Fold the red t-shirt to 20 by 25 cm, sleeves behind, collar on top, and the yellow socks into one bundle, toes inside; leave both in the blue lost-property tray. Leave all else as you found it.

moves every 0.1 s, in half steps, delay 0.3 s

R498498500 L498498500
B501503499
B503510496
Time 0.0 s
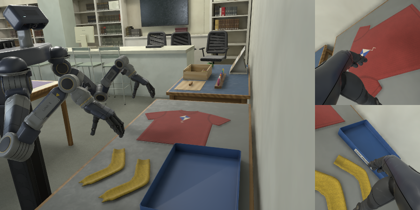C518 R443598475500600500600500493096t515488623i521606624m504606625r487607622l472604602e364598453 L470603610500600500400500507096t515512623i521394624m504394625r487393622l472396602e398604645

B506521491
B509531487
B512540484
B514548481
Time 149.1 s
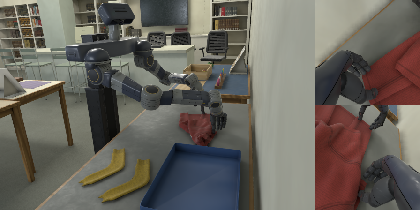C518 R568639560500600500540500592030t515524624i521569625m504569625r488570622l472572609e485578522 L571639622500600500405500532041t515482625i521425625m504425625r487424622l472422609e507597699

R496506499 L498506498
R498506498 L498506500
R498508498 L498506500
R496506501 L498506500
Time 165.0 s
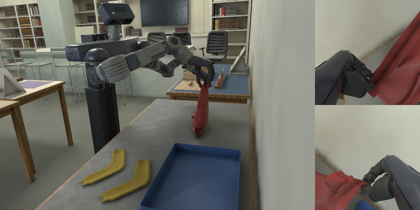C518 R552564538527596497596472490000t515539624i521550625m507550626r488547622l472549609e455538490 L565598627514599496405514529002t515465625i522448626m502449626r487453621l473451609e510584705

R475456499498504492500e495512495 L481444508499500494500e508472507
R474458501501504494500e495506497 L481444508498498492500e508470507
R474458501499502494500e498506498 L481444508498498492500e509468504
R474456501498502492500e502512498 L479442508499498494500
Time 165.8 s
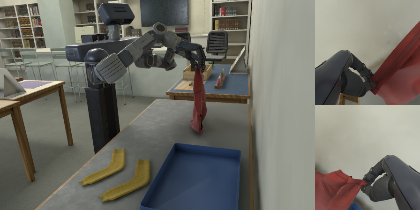C518 R543546538537593495592462487000t515539624i521550625m507550626r488547622l472549609e451537488 L558573631524597494407524526002t516465625i522448626m508448627r487453621l473451609e513571708

R470458504498502490500e504504501 L477444507498500490500
R470458504498502490500e509508502 L477444509498498488500e495460507
R470458504498502490500 L477444507498498488500e483446516
R468458505498500490500e496492501 L475444507498500490500e479450515
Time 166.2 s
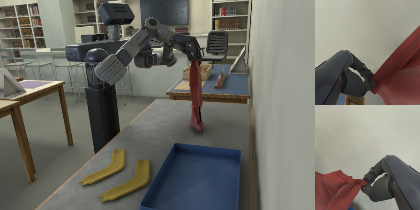C518 R538536539544590493589456486000t515539624i521550625m507550626r488547622l472549609e451538488 L554561632531595492409532524002t516465625i522448626m508448627r487453621l473451609e514564709

R467458507498500490500e505496503 L475444507498500490500e485460507
R467458507498502490500e513502505 L475446507496498491500
R469458507498502490500e511496506 L477446507496498489500
R469460507498502490500e512494508 L475446507498500488500
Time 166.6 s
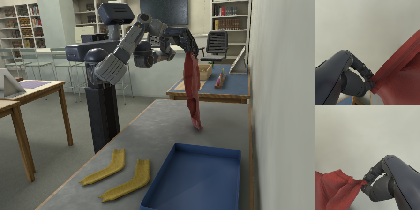C518 R532527540550586491585449486000t515539624i521550625m507550626r488547622l472549609e452538488 L549549633539592490411540523002t516465625i522448626m508448627r487453621l473451609e512553712

R469460508498502490500e518498508 L475446507498500490500
R469462508498500492500e516496509 L475450505498498490500
R473468506499500494500e512494508 L478456504498498492500
R478476504499500494500e509494506 L484468503499500494500e507486492
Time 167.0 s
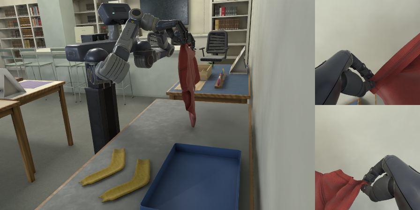C518 R526519541556582490581443485000t515539624i521550625m507550626r488547622l472549609e454537489 L545538634546588489414547521002t516465625i522448626m508448627r487453621l473451609e510546712

R486484503 L488478502499500496500e515496493
R492492502500502498500 Le511498494
L496496501500500498500
hold
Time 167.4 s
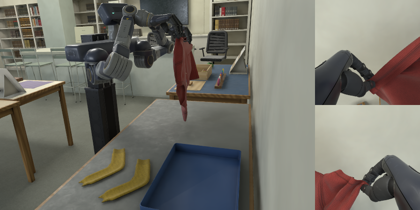C518 R521512543560579489578439486000t515539624i521550625m507550626r488547622l472549609e457536491 L541529635551585488417553520002t516465625i522448626m508448627r487453621l473451609e510541711

hold
hold
hold
hold
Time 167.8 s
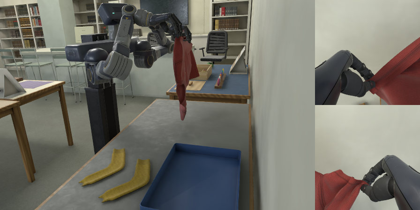C518 R520512543561579489577438485000t515539624i521550625m507550626r488547622l472549609e457535491 L541528635552585488418553520002t516465625i522448626m508448627r487453621l473451609e511540711

hold
hold
hold
hold
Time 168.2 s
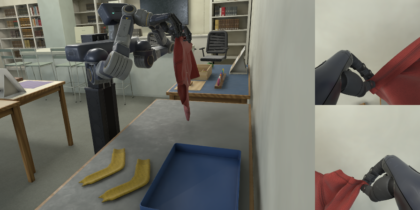C518 R520512543561579489577438485000t515539624i521550625m507550626r488547622l472549609e457535491 L541528635552585488418553520002t516465625i522448626m508448627r487453621l473451609e511540711

hold
hold
hold
hold
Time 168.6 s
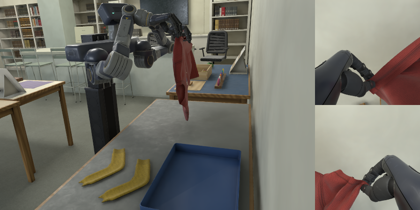C518 R520512543561579489577438485000t515539624i521550625m507550626r488547622l472549609e457535491 L541528635552585488418553520002t516465625i522448626m508448627r487453621l473451609e511540711

hold
hold
hold
hold
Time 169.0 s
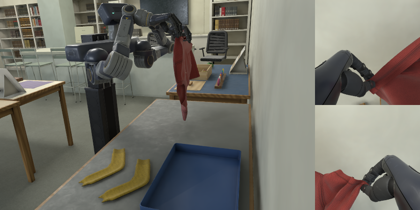C518 R520512543561579489577438485000t515539624i521550625m507550626r488547622l472549609e457535491 L541528635552585488418553520002t516465625i522448626m508448627r487453621l473451609e511540711

hold
hold
hold
hold
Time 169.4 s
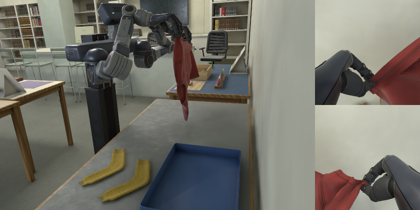C518 R520512543561579489577438485000t515539624i521550625m507550626r488547622l472549609e457535491 L541528635552585488418553520002t516465625i522448626m508448627r487453621l473451609e511540711

hold
Re509508502
Re529520510
Re543526520
Re548530525
hold
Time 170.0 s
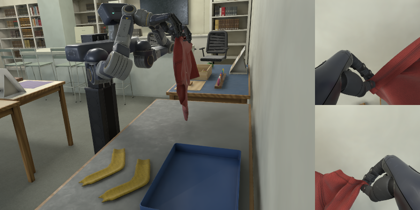C518 R520512543561579489577438485000t515539624i521550625m507550626r488547622l472549609e458536491 L541528635552585488418553520002t516465625i522448626m508448627r487453621l473451609e511540711

Re514510507
hold
hold
hold
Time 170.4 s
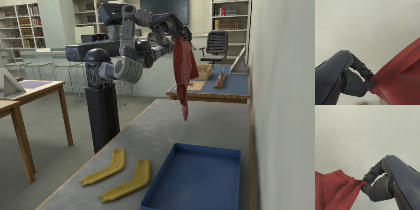C518 R521512543561579489577438485000t515539624i521550625m507550626r488547622l472549609e466541496 L541528635552585488418553520002t516465625i522448626m508448627r487453621l473451609e511540711

hold
B498500501
B491500502
B482501503
B473501505
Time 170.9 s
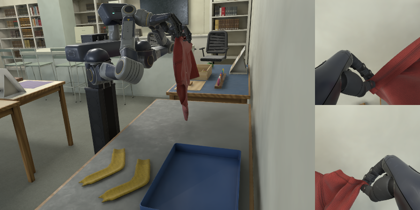C518 R520512543561579489577438485000t515539624i521550625m507550626r488547622l472549609e467541496 L541528635552585488418553520002t516465625i522448626m508448627r487453621l473451609e511540711

B464502508
B456502510
B450502510
B445502511
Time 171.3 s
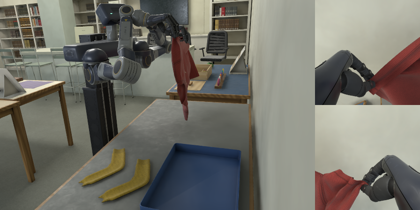C518 R516512547561579489578438486000t515539624i521550625m507550626r488547622l472549609e462541500 L535528640552585488417553519002t516465625i522448626m508448627r487453621l473451609e504540715

B439502513
B435502514
B433502514
B431502515
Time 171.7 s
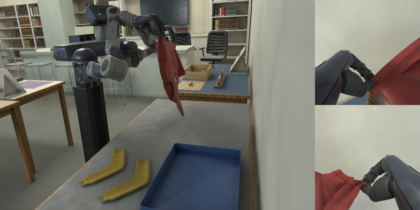C518 R499512561561579491578438488000t515539624i521550625m507550626r488547622l472549609e447541512 L515528654552585490417553516002t516465625i522448626m508448627r487453621l473451609e482540728

B430502515
B432502514
B434503514
B437503514
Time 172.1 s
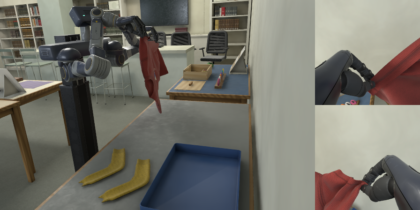C518 R475511578561579494578438492000t515539624i521550625m507550626r488547622l472549609e426541527 L488528672553585492416553513002t516465625i522448626m508448627r487453621l473451609e452540745

B441502513
B447502511
B453502510
B460501508
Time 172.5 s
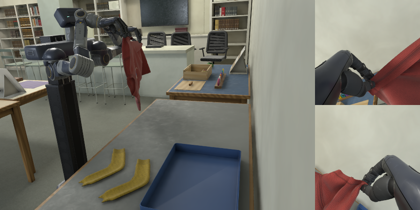C518 R454511593562579496578438495000t515539624i521550625m507550626r488547622l472549609e404541541 L463528687553584494416553510002t516465625i522448626m508448627r487453621l473451609e421540760

B468501507
B477501505
B485501503
hold
